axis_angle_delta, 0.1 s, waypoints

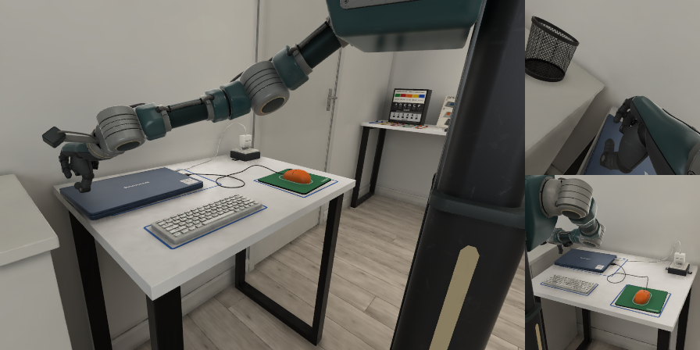R 634 201 805, 35 11 -93, 93 1 36, 18, tips 17 23 106, 17 70 108, 6 43 74, -10 41 66, -21 39 60. Base. Camera -39 430 1027, 53 -80 -30, -82 -56 5

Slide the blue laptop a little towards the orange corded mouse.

position: -0.3 2.3 -0.4; rotation: -0.34 -0.37 0.87 1.1; gripper: 1.9; thumb: -0.1 -0.1 0.0; index: 0.0 0.0 0.0; middle: 0.0 0.0 -0.1; ring: 0.0 0.0 -0.1; little: 0.0 0.0 -0.1
base: 0.0 0.0 0.0
